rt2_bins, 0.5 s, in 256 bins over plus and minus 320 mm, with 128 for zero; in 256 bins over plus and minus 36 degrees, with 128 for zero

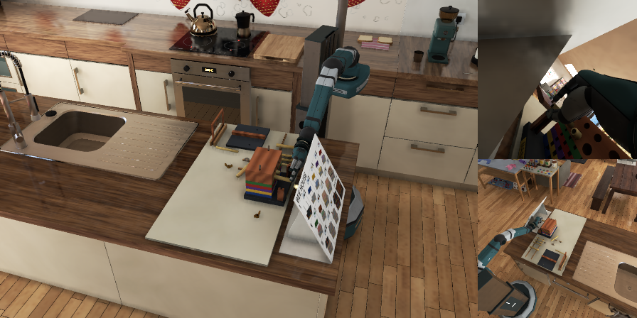R 170 -860 120, 0 -72 -70, 19 -68 70, 11, tips 15 28 124, 15 65 126, 7 43 72. Base. Camera 728 -2128 1227, -43 68 -59, 85 53 -2

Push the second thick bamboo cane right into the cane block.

0 126 133 123 128 128 127 226 128 128 128 128 128 128 128 128 129 128 128 128
